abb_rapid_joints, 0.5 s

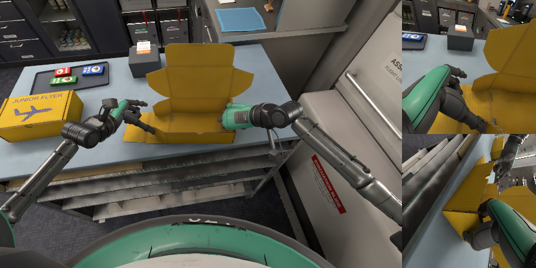R joints 18 35 -40 104 53 -48 -72, 465 -69 34, 59 1 -81, -8 100 -4, 4, tips 14 37 123, 23 56 124, 5 55 123, -10 43 54, -22 42 51. L joints -13 38 -8 113 34 -34 59, 456 207 53, 29 -65 -70, -91 -41 0, 74, tips 15 14 122, 15 -106 123, 7 -44 75, -10 -40 66, -21 -39 59. Torso joints 363. Base. Head 4 56. Camera 78 5 557, 54 4 -84, 7 -100 0
T_ROB_R: MoveAbsJ [18.4,35.3,-39.6,104.2,52.9,-48.1,-72.3], vmax, fine, tool0;
T_ROB_R: g_MoveTo 3.8;
T_ROB_R: Set_thumb [13.7,36.6,122.7];
T_ROB_R: Set_index [22.9,55.7,123.9];
T_ROB_R: Set_middle [5.2,55.3,122.8];
T_ROB_R: Set_ring [-10.1,43.4,54.2];
T_ROB_R: Set_little [-22.3,42.0,50.8];
T_ROB_L: MoveAbsJ [-12.7,37.5,-7.7,112.8,33.7,-34.2,59.4], vmax, fine, tool0;
T_ROB_L: g_MoveTo 74.1;
T_ROB_L: Set_thumb [15.0,14.2,122.3];
T_ROB_L: Set_index [15.1,-105.8,123.5];
T_ROB_L: Set_middle [6.6,-44.0,74.8];
T_ROB_L: Set_ring [-10.2,-40.1,65.9];
T_ROB_L: Set_little [-21.2,-38.9,59.4];
Set_torso [363.1];
Set_base [0.0,0.0,0.0];
Set_head [3.8,56.0];

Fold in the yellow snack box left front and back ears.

T_ROB_R: MoveAbsJ [18.1,34.8,-40.3,101.7,54.0,-46.9,-74.2], vmax, fine, tool0;
T_ROB_R: g_MoveTo 0.0;
T_ROB_R: Set_thumb [18.1,62.7,110.8];
T_ROB_R: Set_index [21.4,46.5,120.3];
T_ROB_R: Set_middle [5.0,47.0,118.7];
T_ROB_R: Set_ring [-9.8,43.1,55.6];
T_ROB_R: Set_little [-21.9,42.0,51.0];
T_ROB_L: MoveAbsJ [6.9,51.2,-26.8,99.8,75.3,-28.8,26.4], vmax, fine, tool0;
T_ROB_L: g_MoveTo 68.4;
T_ROB_L: Set_thumb [15.4,12.0,123.1];
T_ROB_L: Set_index [15.1,-94.8,125.5];
T_ROB_L: Set_middle [6.6,-44.0,74.7];
T_ROB_L: Set_ring [-10.3,-40.2,65.9];
T_ROB_L: Set_little [-21.6,-39.6,59.9];
